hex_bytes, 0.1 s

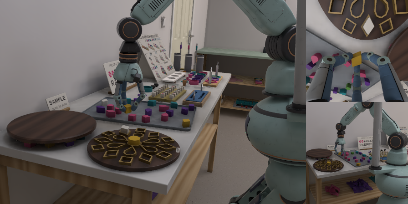R -71 287 944, 1 100 1, -99 1 13, 24, tips 0 -20 147, 17 10 146, -17 10 146. Base. Camera 365, 1 27 96, 100 -5 0

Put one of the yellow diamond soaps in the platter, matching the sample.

92F7D87F9800811895F06800800800800800800800800800800800800
